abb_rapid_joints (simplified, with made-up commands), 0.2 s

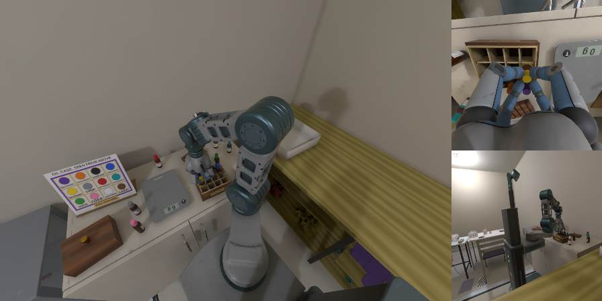R joints 42 -56 -10 137 0 53 -22, 417 -51 105, 0 0 -100, 81 59 0, 23, tips 0 -20 157, 20 0 157, 0 21 158, -21 0 157. Torso joints 556. Base. Camera 5 114 710, 56 -42 -71, -60 -80 0
MoveAbsJ [41.7,-56.2,-10.0,137.3,0.1,52.5,-21.7], v10, fine, tool0;
g_MoveTo 22.8;
Set_thumb [0.0,-20.3,157.2];
Set_index [20.5,0.0,157.0];
Set_middle [0.0,21.5,157.7];
Set_ring [-20.5,0.0,157.5];
Set_torso [555.9];
Set_base [0.0,0.0,0.0];

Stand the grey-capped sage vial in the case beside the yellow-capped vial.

MoveAbsJ [41.1,-56.2,-12.0,134.9,0.2,57.0,-21.1], v100, fine, tool0;
g_MoveTo 30.8;
Set_thumb [0.0,-25.2,157.2];
Set_index [25.3,0.0,157.7];
Set_middle [0.0,25.5,157.7];
Set_ring [-25.1,0.0,157.5];
Set_base [0.1,0.0,0.0];
